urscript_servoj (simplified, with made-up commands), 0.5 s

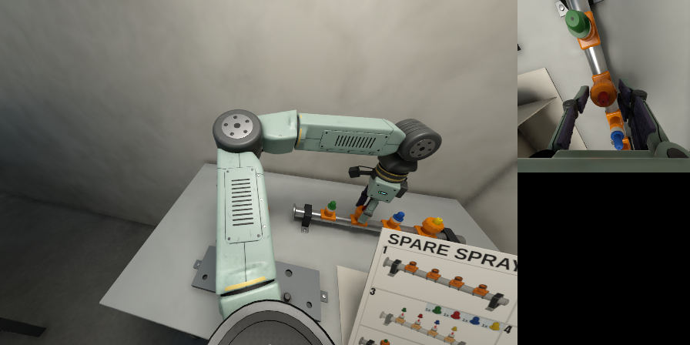R joints -23 112 85 108 68 88 -154, 606 -256 105, 0 1 -100, 93 -37 0, 48. Torso joints 615. Base. Camera 240 13 534, 75 11 -65, 15 -99 0
servoj([-0.4071, 1.9583, 1.4830, 1.8914, 1.1799, 1.5337, -2.6892])
rq_move(152)
set_torso([0.615])
set_base([0.000, 0.000, 0.0000])

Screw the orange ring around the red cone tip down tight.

servoj([-0.4065, 1.9588, 1.4830, 1.8922, 1.1800, 1.5333, -2.6915])
rq_move(195)
set_base([0.000, 0.000, 0.0001])
